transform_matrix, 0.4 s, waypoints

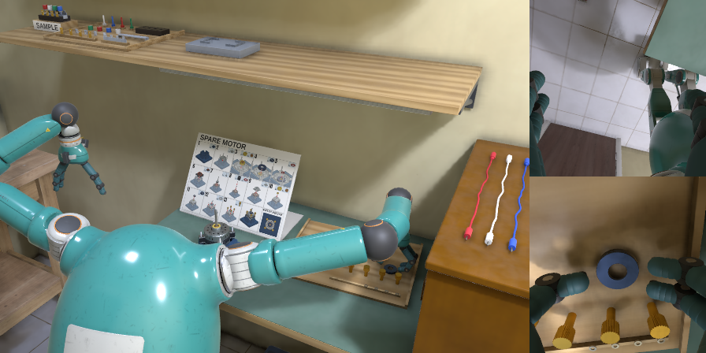R 428 -607 874, -1 -2 -100, -28 -96 2, 48, tips 0 -33 130, 12 32 130, -12 32 130. L 320 341 1095, 0 0 -100, 0 -100 0, 126, tips 0 75 145, 12 -74 147, -12 -74 147. Camera -834 -500 1815, 86 20 -46, 22 -98 0
right matrix: 0.960 -0.281 -0.010 0.428 -0.282 -0.959 -0.016 -0.607 -0.005 0.018 -1.000 0.874; gripper: 0.048; thumb: 0.000 -0.033 0.130; index: 0.012 0.032 0.130; middle: -0.012 0.032 0.130
left matrix: 1.000 0.000 0.000 0.320 0.000 -1.000 0.000 0.341 0.000 0.000 -1.000 1.095; gripper: 0.126; thumb: 0.000 0.075 0.145; index: 0.012 -0.074 0.147; middle: -0.012 -0.074 0.147

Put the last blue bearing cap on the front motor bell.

right matrix: 0.959 -0.282 -0.010 0.428 -0.282 -0.959 -0.019 -0.607 -0.004 0.021 -1.000 0.858; thumb: 0.000 -0.034 0.130
left matrix: 1.000 0.000 0.000 0.320 0.000 -1.000 0.000 0.342 0.000 0.000 -1.000 1.095
